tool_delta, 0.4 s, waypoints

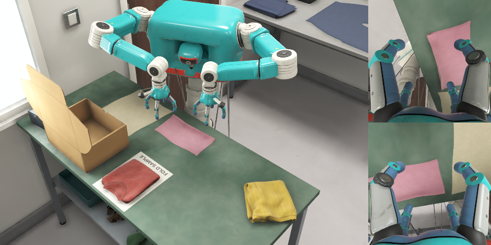R -134 1129 1439, -1 100 0, 22 0 98, 107, tips 0 -61 123, 60 0 123, 0 60 124, -60 0 123. L 77 1128 1387, 0 100 -1, -23 -1 -97, 108, tips 0 60 123, 60 0 123, 0 -61 124, -61 0 124. Base. Camera 1257, -2 64 76, 100 3 0

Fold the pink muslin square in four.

R504488503500500496475t500510500i481500499m500482499r519500499 L497493503500500497477t500491500i483500500m500516500r517500500 B500500500
